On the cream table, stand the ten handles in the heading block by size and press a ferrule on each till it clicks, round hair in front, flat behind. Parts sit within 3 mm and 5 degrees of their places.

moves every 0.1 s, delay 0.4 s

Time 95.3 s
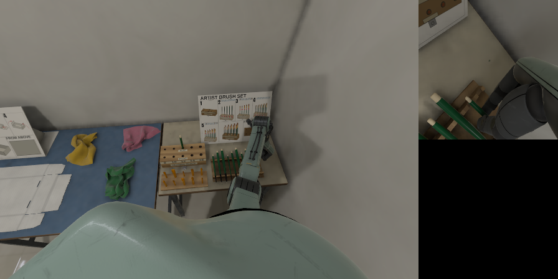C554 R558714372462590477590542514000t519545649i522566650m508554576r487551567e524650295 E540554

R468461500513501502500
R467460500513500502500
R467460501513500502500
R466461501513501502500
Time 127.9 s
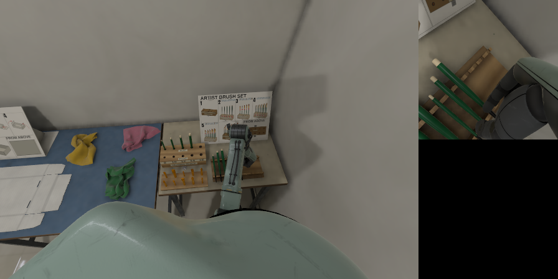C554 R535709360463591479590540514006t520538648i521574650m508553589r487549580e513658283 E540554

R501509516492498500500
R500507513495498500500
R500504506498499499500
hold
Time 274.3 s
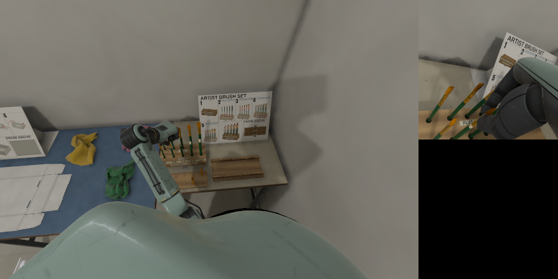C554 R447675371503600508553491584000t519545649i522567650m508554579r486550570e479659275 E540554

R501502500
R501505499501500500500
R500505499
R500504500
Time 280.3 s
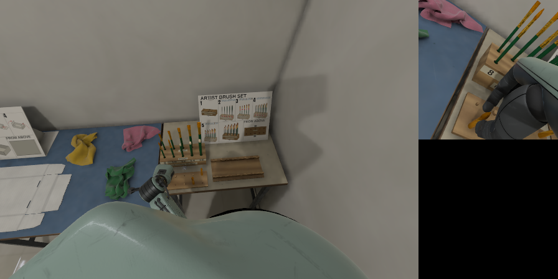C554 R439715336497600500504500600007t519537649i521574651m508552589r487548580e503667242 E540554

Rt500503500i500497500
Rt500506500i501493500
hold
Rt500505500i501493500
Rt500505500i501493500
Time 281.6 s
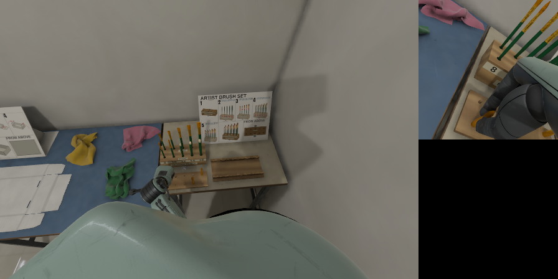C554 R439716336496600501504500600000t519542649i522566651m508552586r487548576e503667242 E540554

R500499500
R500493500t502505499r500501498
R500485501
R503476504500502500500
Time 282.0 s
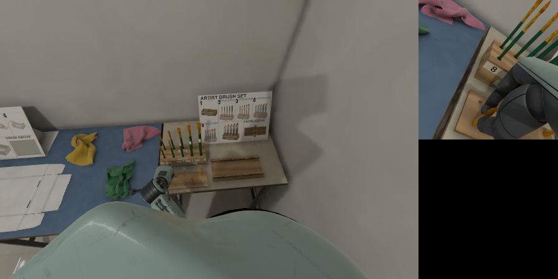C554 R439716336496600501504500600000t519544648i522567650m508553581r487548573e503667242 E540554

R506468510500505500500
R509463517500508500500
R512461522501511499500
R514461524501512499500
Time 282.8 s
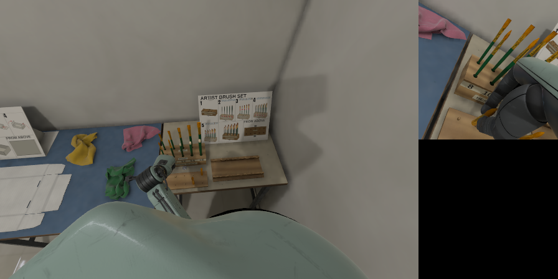C554 R444695344496600503518498598000t519543649i522567650m508553579r487550570e496667250 E540554

R516466530501512499500
R518474532501512500500
R519482533501511500500
R515490526501507499500
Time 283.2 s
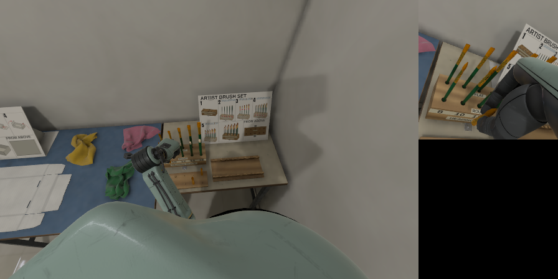C554 R450678355497600505536497593000t519543649i522567650m508553579r487550570e488664263 E540554

R510496517501504499500
R505499508
hold
hold
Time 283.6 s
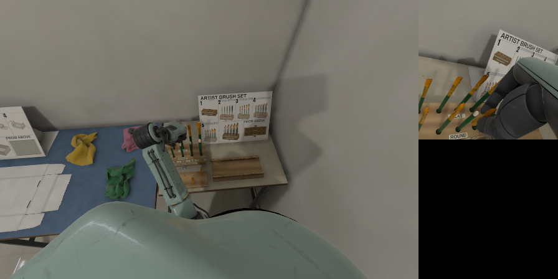C554 R458668369498600506551496586000t519543649i522567650m508553579r487550570e484659276 E540554

hold
R500505501497500501500
R501509502495500502500
R501509502495500502500
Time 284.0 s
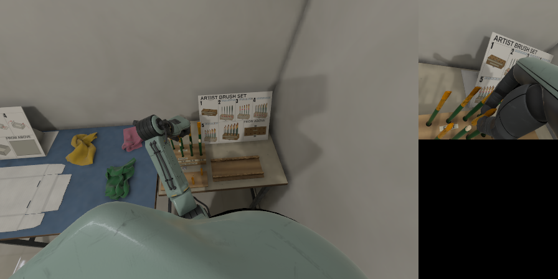C554 R460667372499600507553495585000t519543649i522567650m508553579r487550570e484659277 E540554

R500507501496500501500
R501506500
R501506500
R500504500
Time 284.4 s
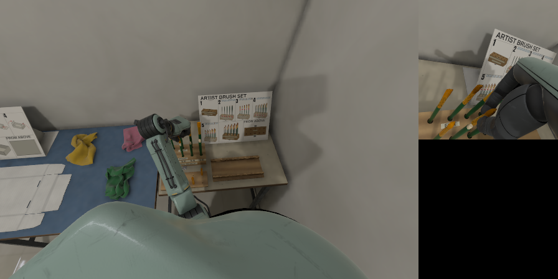C554 R460670372497600502553500585000t519543649i522567650m508553579r487550570e484658279 E540554

hold
hold
R500501499
R500503498
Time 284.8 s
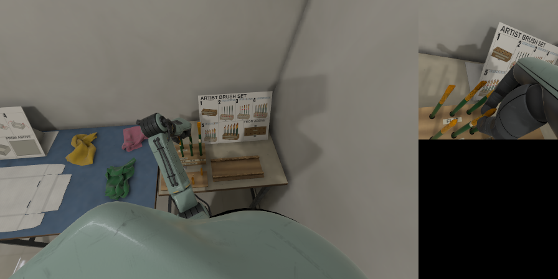C554 R460673372497600499553503585000t519543649i522567650m508553579r487550570e484658279 E540554

R500504499501500500500
R500504499
R500504499
R500503500
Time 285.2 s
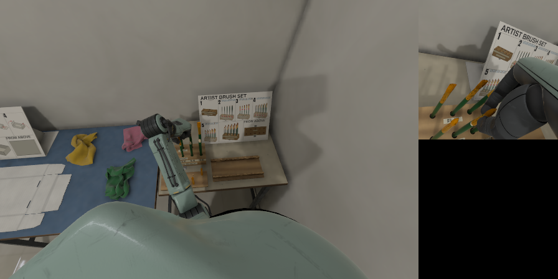C554 R460673372497600499553502585000t519543649i522567650m508553579r487550570e484659278 E540554

hold
hold
R501501500
Rt501504499i500496499r500501500
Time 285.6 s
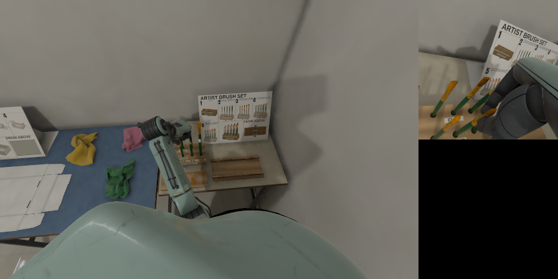C554 R460675372497600500553502585000t519543649i522567650m508553579r487550570e485659277 E540554

R501501500t500501500i500499500
Rt500499500i500501500r500499500
Rr500499500
Rt500499500i500501500
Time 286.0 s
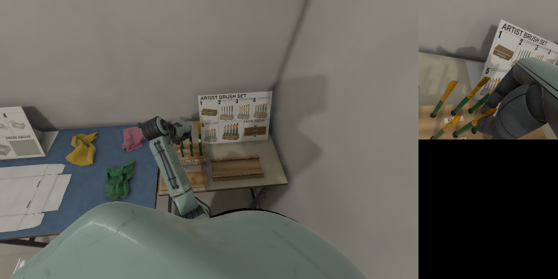C554 R460675372497600500553502585000t519543649i522567650m508553579r487550570e485659277 E540554

Rt500499500i500501500
Rt500497500i499503500
Rt500494500i499507500m500500503r500500503
Rt500496500m500500506r500499506
Rt501498500m500500506r500499507
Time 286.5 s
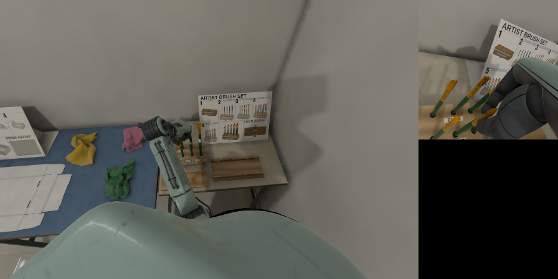C554 R460675372497600500553502585000t519541649i522568650m508553579r487549570e485659277 E540554

Rm500500506r500500505
Rm500500503r500500503
R500498499m500500503r500500502
R500491499
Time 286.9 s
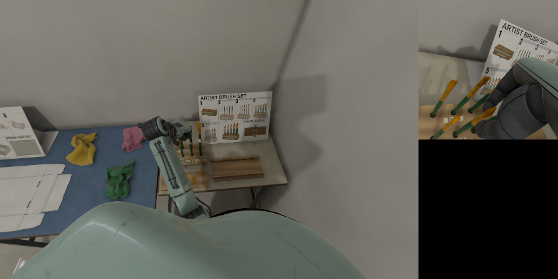C554 R460675372497600500553502585008t519537649i521575650m508552585r487548576e485659277 E540554

R501482499
R505472497500499501500
R511469493500497501500
R521489485500492501500
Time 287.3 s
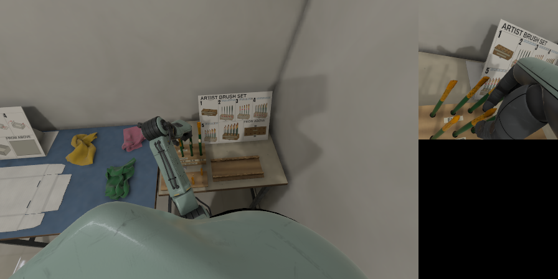C554 R460674372497600500553502585008t520537649i521575651m508552589r487548579e485659277 E540554

R529516477501487501500
R530534476501485501500
R526542480501485501500
R522546483501485501500
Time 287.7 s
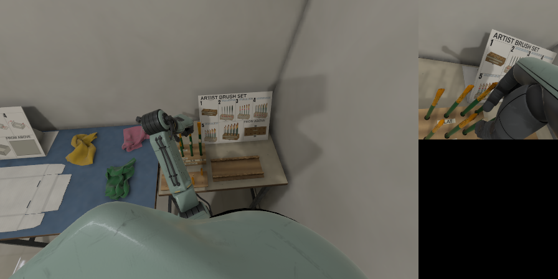C554 R466664368495600500548502588008t520537649i521575651m508552589r487548579e487659277 E540554

R520546484501486501500
R520546484501486501500
R520543484502487502500
R516533488502490501500
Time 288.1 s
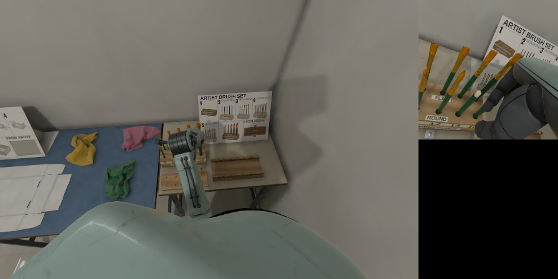C554 R477682359494600500526501597008t520537649i521575651m508552589r487548579e499666257 E540554

R510522492501493500500
R504511497
hold
R500500500
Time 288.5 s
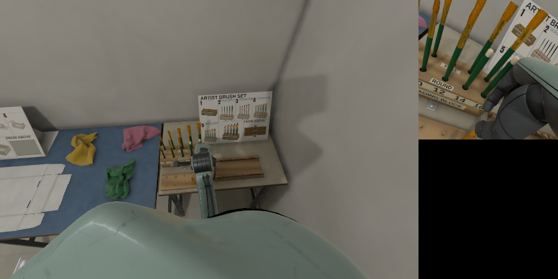C554 R485699353492600501507500600008t520537649i521575651m508552589r487548579e504667241 E540554

hold
R500501499
R500508500
R500517500
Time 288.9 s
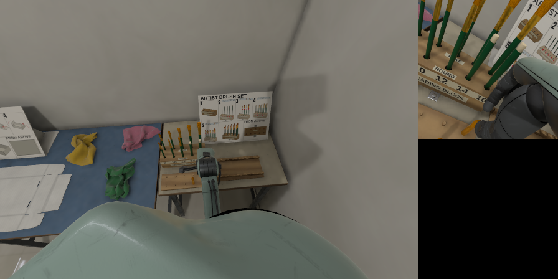C554 R486702352492600501504500600008t520537649i521575651m508552589r487548579e504667238 E540554

R500525500
R500528500
R500523500
R500515500
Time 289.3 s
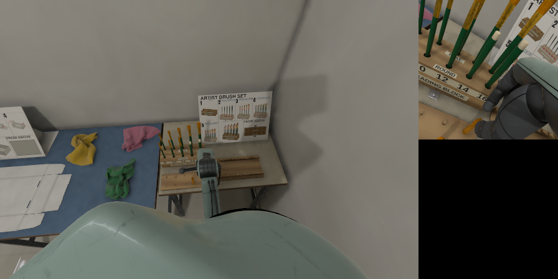C554 R486706352492600500504500600008t520537649i521575651m508552589r487548579e504667238 E540554

hold
R500501499
hold
R500500500t500502500i500497500
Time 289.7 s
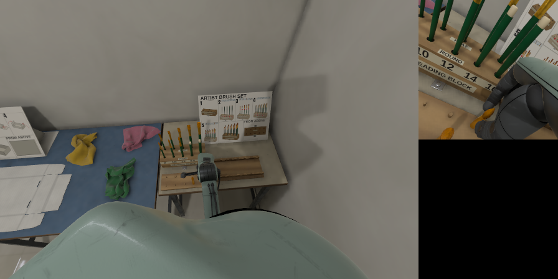C554 R486716352492600500504500600008t520537649i521575651m508552589r487548579e504667236 E540554

Rt500505500i501494500
Rt500505500i501494500
Rt500505500i501493500
Rt500504500i501494500
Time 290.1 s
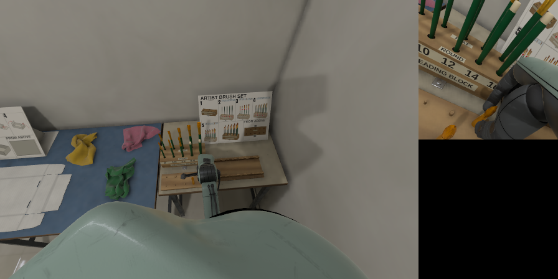C554 R486716352492600501504500600008t520537649i521575651m508552589r487548579e504667236 E540554

Rt500501499i500497499
Rt500504498i500495497m500500499r500500499
Rt501506498i501494498m500500496r500500496
hold
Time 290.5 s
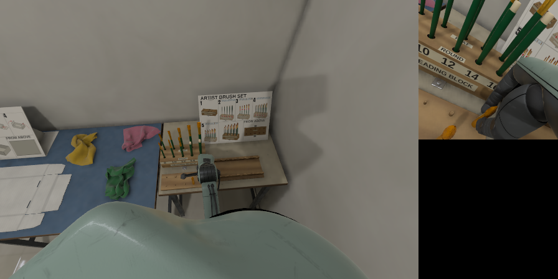C554 R486716352492600501504500600000t520542649i522568651m508552589r487548579e504667236 E540554

Rm500500496r500500496
Rm500500496r500500497
Rm500500496r500500497
Rm500500496r500501497
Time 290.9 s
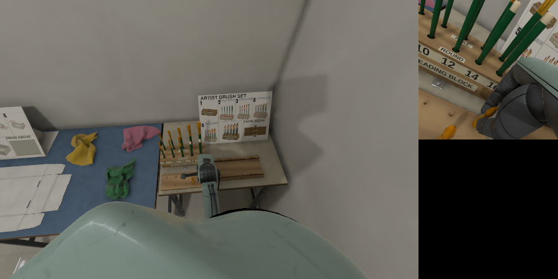C554 R486716352492600501504500600000t519542648i522567651m508552586r487548576e504667236 E540554

R500499500
R500493500
R500484500m500501499r499501499
R500472500500502501500
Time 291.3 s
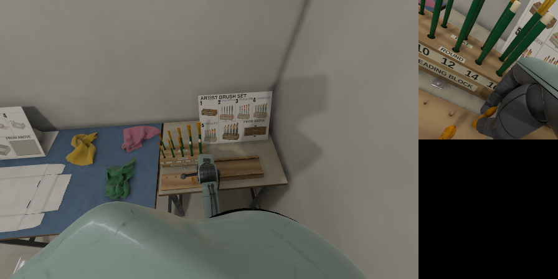C554 R486716352492600501504500600000t519542648i522567651m508553581r487549572e504667236 E540554

R499462501500505501500
R496455506501509500500
R493453511501512499500
R490453515501513499500
